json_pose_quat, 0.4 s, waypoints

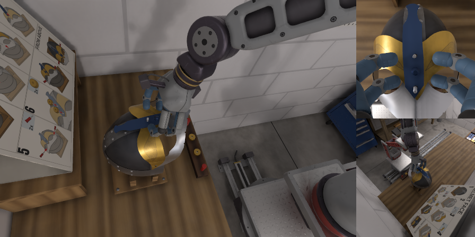R 739 -312 249, 38 0 -93, 0 -100 0, 44, tips 19 -30 131, 18 30 131, -18 30 131, -18 -31 130. Base. Camera 821 -40 702, -26 -49 -83, -95 26 15
{"arm": {"position": [0.739, -0.312, 0.249], "rotation": [0.002, 0.982, 0.002, 0.191], "gripper": 0.044, "thumb": [0.019, -0.030, 0.131], "index": [0.018, 0.030, 0.131], "middle": [-0.018, 0.030, 0.131], "ring": [-0.018, -0.031, 0.130]}, "base": [0.000, 0.000, 0.000]}

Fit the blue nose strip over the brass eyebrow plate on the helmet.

{"arm": {"position": [0.732, -0.312, 0.251], "rotation": [0.002, 0.981, 0.001, 0.192], "gripper": 0.052, "thumb": [0.019, -0.035, 0.134], "index": [0.018, 0.035, 0.134], "middle": [-0.018, 0.035, 0.134], "ring": [-0.018, -0.035, 0.135]}}
